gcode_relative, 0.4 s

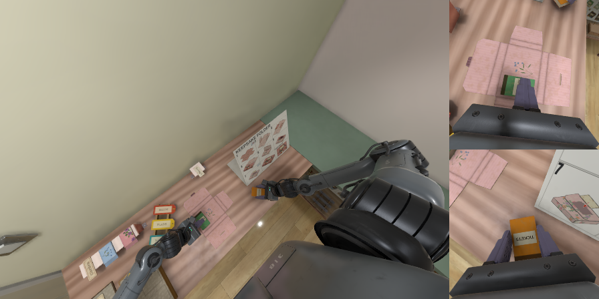R 199 -294 36, 39 34 -86, 65 -76 0, 52. L 287 49 72, 2 -57 -82, -100 -4 0, 0. Base. Camera 207 -40 923, 33 -29 -90, -65 -76 0

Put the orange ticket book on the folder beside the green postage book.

T1 G91 G1 X23.6 Y57.0 Z30.1 A-0.1 B0.1 C-10.7 S46.9
T2 G91 G1 X0.0 Y0.0 Z0.0 A0.0 B0.0 C0.0 S0.3
